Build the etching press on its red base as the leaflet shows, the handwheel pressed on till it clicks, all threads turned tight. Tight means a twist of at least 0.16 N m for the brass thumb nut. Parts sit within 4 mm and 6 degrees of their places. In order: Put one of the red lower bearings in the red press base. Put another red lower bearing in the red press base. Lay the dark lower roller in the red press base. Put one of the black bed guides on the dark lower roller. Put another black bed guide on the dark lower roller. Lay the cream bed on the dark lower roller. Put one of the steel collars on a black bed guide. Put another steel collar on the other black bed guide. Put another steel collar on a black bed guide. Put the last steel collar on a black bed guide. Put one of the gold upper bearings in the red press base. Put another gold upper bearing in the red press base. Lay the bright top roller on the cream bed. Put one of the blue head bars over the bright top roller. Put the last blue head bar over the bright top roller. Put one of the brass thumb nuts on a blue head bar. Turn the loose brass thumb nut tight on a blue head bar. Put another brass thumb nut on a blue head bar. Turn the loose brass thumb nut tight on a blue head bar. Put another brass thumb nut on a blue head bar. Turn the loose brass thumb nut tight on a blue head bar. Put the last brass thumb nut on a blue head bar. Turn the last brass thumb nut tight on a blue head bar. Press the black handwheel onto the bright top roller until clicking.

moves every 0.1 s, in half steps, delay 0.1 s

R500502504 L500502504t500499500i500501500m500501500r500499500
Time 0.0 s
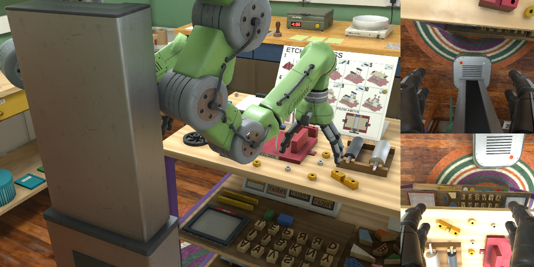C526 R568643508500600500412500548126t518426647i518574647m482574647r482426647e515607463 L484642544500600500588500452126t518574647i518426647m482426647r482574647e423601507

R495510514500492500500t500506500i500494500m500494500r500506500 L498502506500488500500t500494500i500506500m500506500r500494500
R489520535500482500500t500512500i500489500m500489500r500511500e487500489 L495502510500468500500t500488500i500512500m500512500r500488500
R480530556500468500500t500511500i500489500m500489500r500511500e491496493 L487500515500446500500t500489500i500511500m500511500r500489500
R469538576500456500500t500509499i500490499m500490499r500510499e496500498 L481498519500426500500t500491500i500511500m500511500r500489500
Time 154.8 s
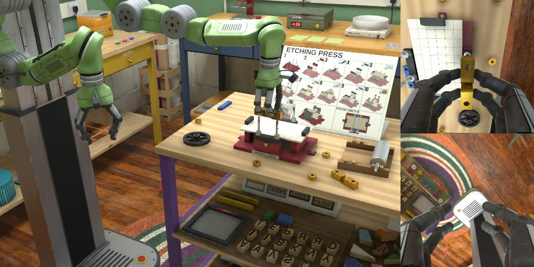C526 R425631522500600500405500469048t518468646i518532647m482532646r482468647e363594557 L548641573500600500447500415013t519514646i518485646m482485646r482514646e482575608

L506514500
L504514500
L504514500
L506516500
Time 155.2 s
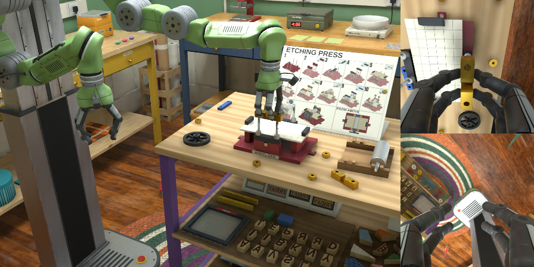C526 R425631522500600500405500469048t518468646i518532647m482532646r482468647e363594557 L549643573500600500447500415013t519514646i518485646m482485646r482514646e482576608

L508514499
L508514499
L506516500
L506514498
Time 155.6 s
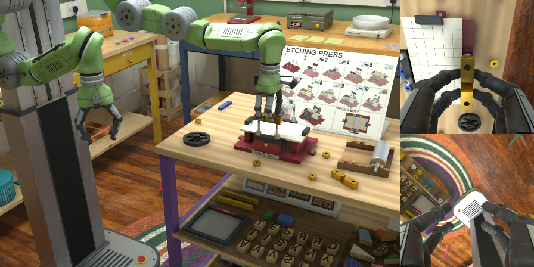C526 R425631522500600500405500469048t518468646i518532647m482532646r482468647e363594557 L549645573500600500447500415013t519514646i518485646m482485646r482514646e482576608

L506514498
L506514500
L506516500
L506514500
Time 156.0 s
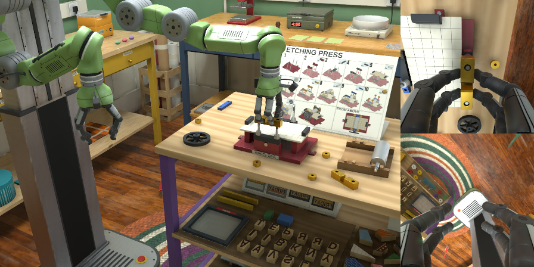C526 R425631522500600500405500469048t518468646i518532647m482532646r482468647e363594557 L549647573500600500447500415013t519514646i518485646m482485646r482514646e483577608

L508514497
L506514498
L506514500
L506516500
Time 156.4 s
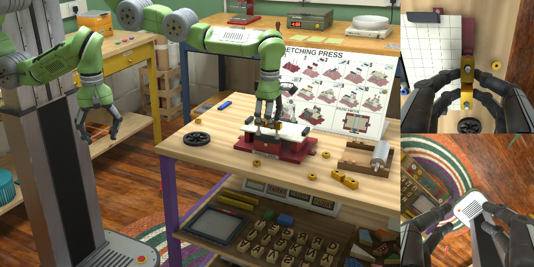C526 R425631522500600500405500469048t518468646i518532647m482532646r482468647e363594557 L549650573500600500447500415013t519514646i518485646m482485646r482514646e483578608

L508504499
hold
hold
hold
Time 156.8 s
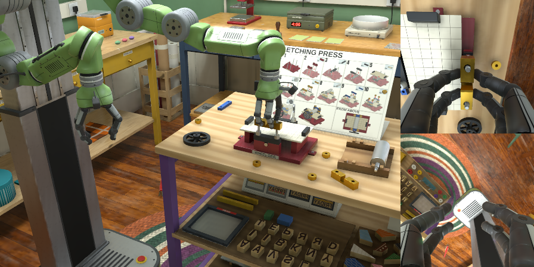C526 R425631522500600500405500469048t518468646i518532647m482532646r482468647e363594557 L549650573500600500447500415013t519514646i518485646m482485646r482514646e483577608

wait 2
Lt500468481i499546468m499545468r499456468
L506506498
hold
L506508498498500500500
L506512498
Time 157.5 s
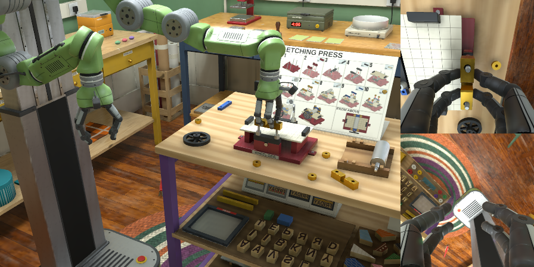C526 R425631522500600500405500469048t518468646i518532647m482532646r482468647e363594557 L549650573500600500447500415013t519514646i518485646m482485646r482514646e483578608

L506516498
L506520498
L506504498
hold
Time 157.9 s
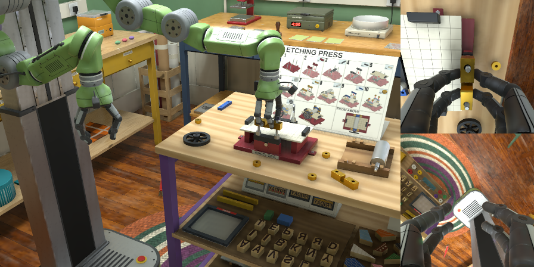C526 R424631522500600500405500469048t518468646i518532647m482532646r482468647e363594557 L549650573501600499447500415013t519514646i518485646m482485646r482514645e483578608

hold
hold
hold
hold
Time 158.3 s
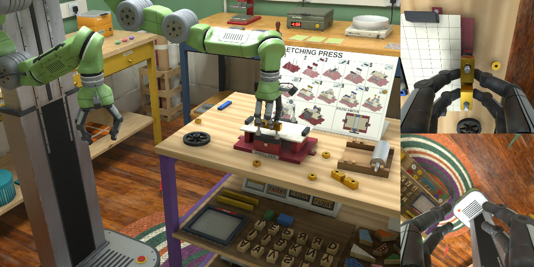C526 R425631521500600500405500469048t518468646i518532647m482532646r482468647e363594557 L548650573500600500447500415013t519514646i518485646m482485646r482514646e482578608

hold
L508506497502500500500
L508508497
L508510497
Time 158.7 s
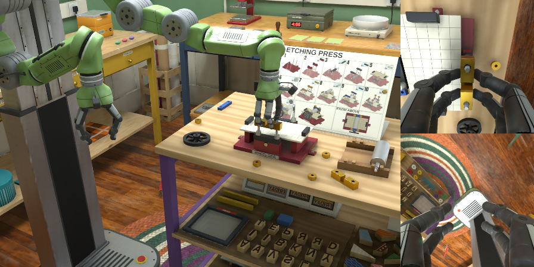C526 R425631522500600500405500469048t518468646i518532647m482532646r482468647e363594557 L548650573500600500447500415013t519514646i518485646m482485646r482514646e483578608

L508512497
L508514497
L508514497
L508516499
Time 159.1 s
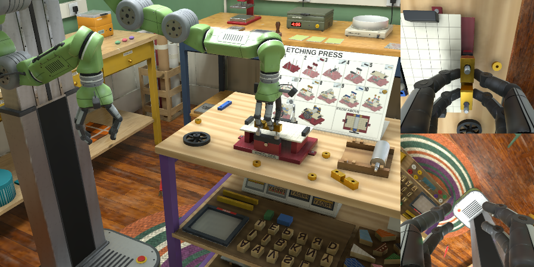C526 R425631522500600500405500469048t518468646i518532647m482532646r482468647e363594557 L548652573500600500447500415013t519514646i518485646m482485646r482514646e483578608

L508516499
L508514497i499546468m499545467r499456468
L508512497
hold
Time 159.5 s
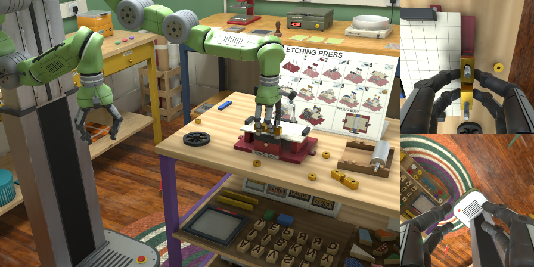C526 R425631522500600500405500469048t518468646i518532647m482532646r482468647e363594557 L549654573500600500447500415013t519514646i518485646m482485646r482514646e483579607

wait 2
Lt500482492i499527487m499526487r499475487
Lt500501500i500501500m500501500r500499500
Li500499500m500499500r500501500
Lt500501500i500499500m500499500r500501500
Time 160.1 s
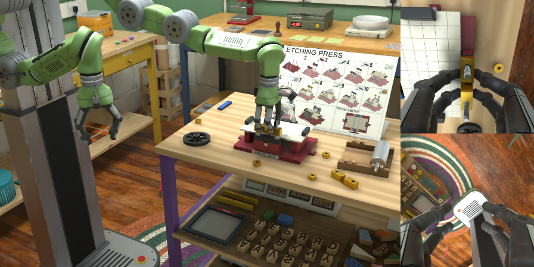C526 R425631522500600500405500469048t518468646i518532647m482532646r482468647e363594557 L549655573500600500447500415015t519515646i518484647m482484646r482515646e483579607

Lt500501499i500499499m500499499r500501499
Lt500502499i500499499m500499499r500501499
Lt500507500i500493500m500494500r500507500
Li500493500
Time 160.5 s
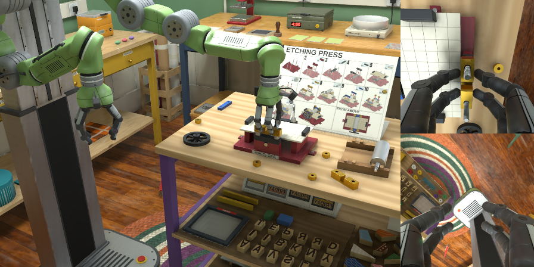C526 R425631522500600500405500469048t518468646i518532647m482532646r482468647e363594557 L549655573501600500447500415020t519518646i518482646m482482646r482517646e483579607

Li500495500r500505501
L506508500
hold
hold
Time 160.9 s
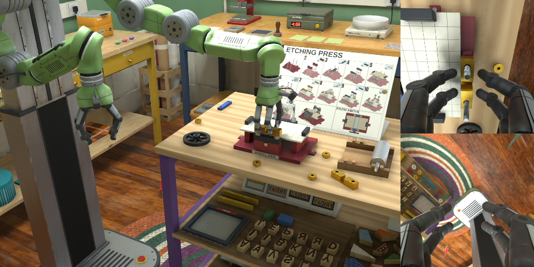C526 R425631522500600500405500469048t518468646i518532647m482532646r482468647e363594557 L549655573501600500447500415032t519524646i518476646m482477646r482523646e483579607

hold
L506504498t500506500i500494500m500494500r500506500
L506496498t500507500i500493500m500493500r500507500
L504474500500498500500m500494500
L502450502500494500500
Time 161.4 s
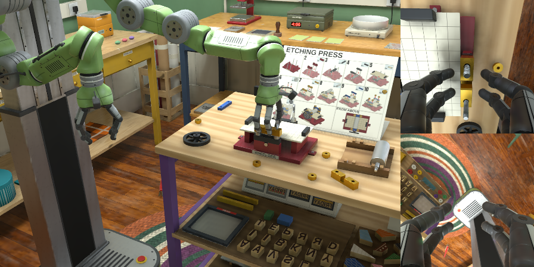C526 R425631522500600500405500469048t518468646i518532647m482532646r482468647e363594557 L549653573501600500447500415043t519529646i518470646m482471646r482529647e483579607

L492424507500484500500
L485402511500472502500r500501500
L473394518500458502500
L464402523500444502500
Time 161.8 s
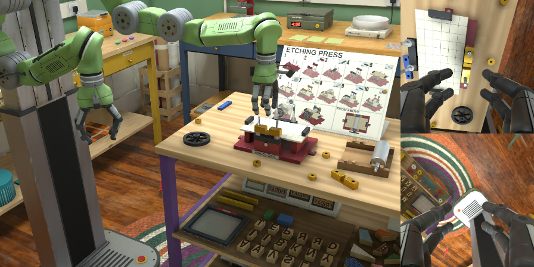C526 R425631522500600500405500469048t518468646i518532647m482532646r482468647e363594557 L546637574501600500458500409046t519531646i518469646m482470646r482531647e479577610

L448448530502424504500
L439500537502410504500
L433546539500402504500
L433572539500400504500
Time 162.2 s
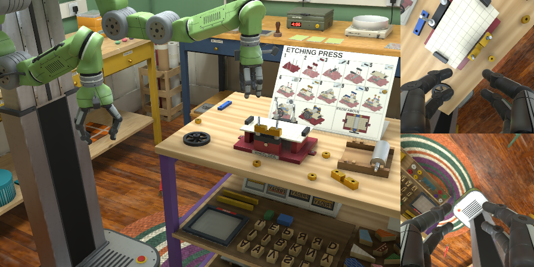C526 R425631522500600500405500469048t518468646i518532647m482532646r482468647e363594557 L533626582502600500518499402046t519531646i518469646m482469646r482531647e469580615

L433586539500402504500
L431590539500402504500
L431588539500402504500
L431586539500402502500
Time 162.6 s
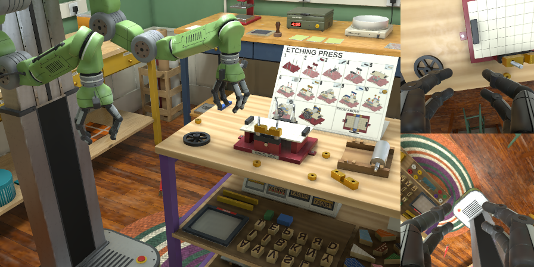C526 R425631522500600500405500469048t518468646i518532647m482532646r482468647e363594557 L517643591501600499580499440046t519531646i518469646m482469646r482531647e454597623

L435582539502406502500
L440576534500414502500
L456560527500434502500
L469542518500454502500
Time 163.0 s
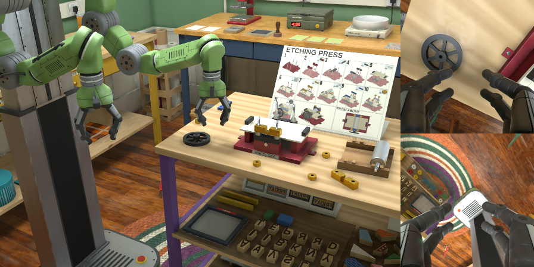C526 R425631522500600500405500469048t518468646i518532647m482532646r482468647e363594557 L503658598500600499600500502046t519531646i518469646m482469646r482531647e438610630

L487524509500476502500
hold
hold
hold
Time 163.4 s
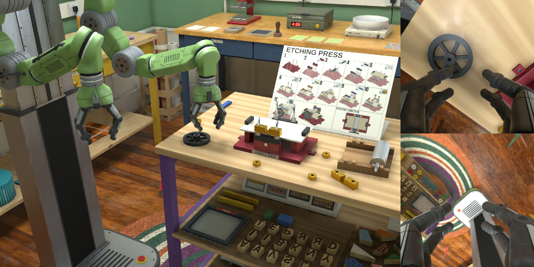C526 R425631522500600500405500469048t518468646i518532647m482532646r482468647e363594557 L500662600500600500598500518046t519531646i518469646m482469646r482531647e433613633

L502504500500500500500
hold
B504494502
B510484505
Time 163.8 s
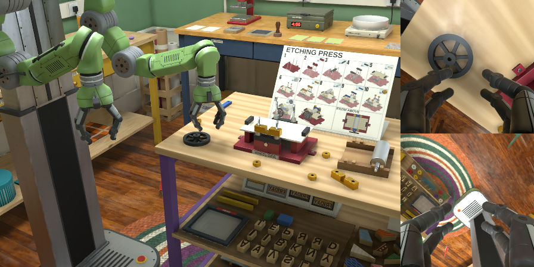C526 R425631522500600500405500469048t518468646i518532647m482532646r482468647e363594557 L500662600500600500598500518046t519531646i518469646m482469646r482531647e433613633

B516473509
L505506490 B522463512
B527455515
B531449516
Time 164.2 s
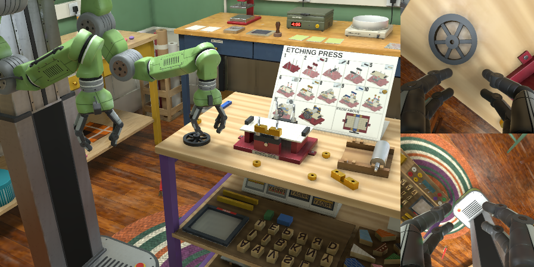C526 R427631508500600500406500466048t518468646i518532647m482532646r482468647e365594544 L500662589500600499598500521046t519531646i518469646m482469646r482531647e433613621

B532447517
B532447517
B531450517
B528454515
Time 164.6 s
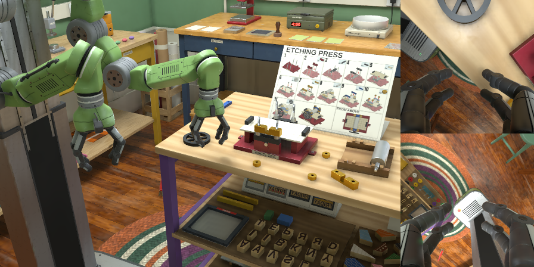C526 R432632486500600500407500462048t518468646i518532647m482532646r482468647e368594518 L501662570500600500597500525046t519531646i518469646m482469646r482531647e432613598

B523461512
B518471509
B511482506
B505492503
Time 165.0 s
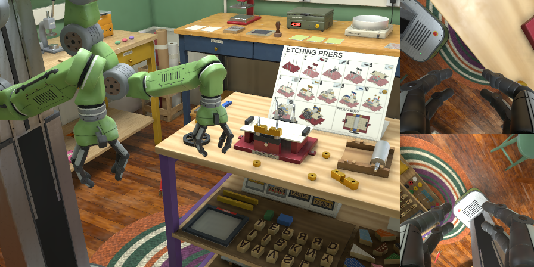C526 R437632467500600500409500458048t518468646i518532647m482532646r482468647e371594497 L503662554500600500596500529046t519531646i518469646m482469646r482531647e433613580

B504498502
B509499503
B517498504
B525496506
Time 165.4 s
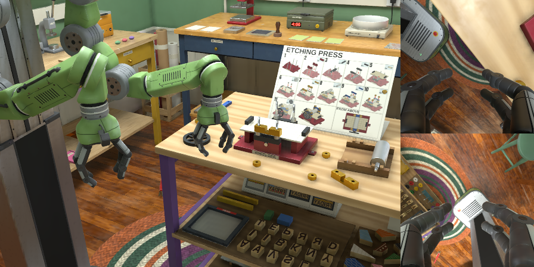C526 R439631467500600499409500457048t518468646i518532647m482532646r482468647e374594494 L504662554500600499595500530046t519531646i518469646m482469646r482531647e434613578

B531494509
B537493511
B543493512
B548493513
